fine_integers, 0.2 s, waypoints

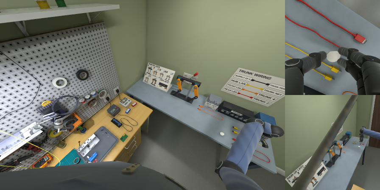R 700 -756 63, 13 -8 -99, -15 98 -10, 26, tips 0 -26 176, 15 23 177, -15 23 178. Base. Camera 132 17 960, 65 22 -73, 32 -95 -1
69959,-75592,6303,-2393,30007,-1371,2626,0,-2557,17600,1517,2307,17734,-1517,2331,17837,0,0,0

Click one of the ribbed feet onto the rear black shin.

71619,-73043,6578,-4208,29671,-3151,1036,0,-1980,17449,1517,1873,17684,-1517,1674,17631,-11,-3,-6
